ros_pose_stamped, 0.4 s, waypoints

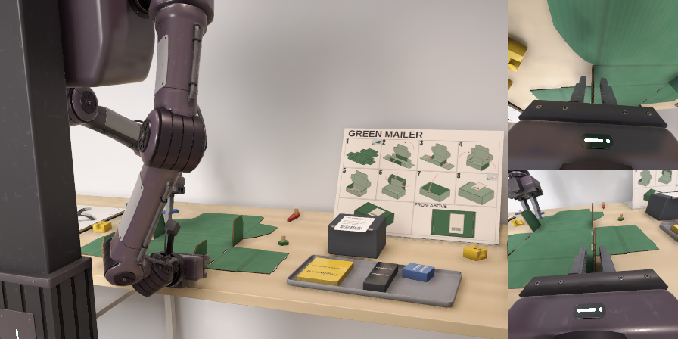R 249 -133 35, 98 2 -19, 2 -100 1, 24. L 494 106 41, -39 -13 -91, 1 -99 14, 26. Base. Camera -894 -745 492, 91 37 -19, 37 -93 -3
right_pose: {position: {x: 0.2494, y: -0.1331, z: 0.0355}, orientation: {x: -0.771, y: -0.010, z: -0.637, w: 0.002}}
right_gripper: {position: 0.0239}
left_pose: {position: {x: 0.4939, y: 0.1056, z: 0.0409}, orientation: {x: 0.977, y: -0.009, z: -0.200, w: 0.068}}
left_gripper: {position: 0.0263}
base: {forward: 0.0000, left: 0.0000, turn_left: 0.000}

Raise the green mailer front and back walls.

right_pose: {position: {x: 0.2493, y: -0.1329, z: 0.0352}, orientation: {x: -0.766, y: -0.004, z: -0.643, w: 0.005}}
right_gripper: {position: 0.0000}
left_pose: {position: {x: 0.4931, y: 0.1058, z: 0.0380}, orientation: {x: 0.978, y: -0.009, z: -0.199, w: 0.069}}
left_gripper: {position: 0.0002}
base: {forward: 0.0000, left: -0.0001, turn_left: 0.000}
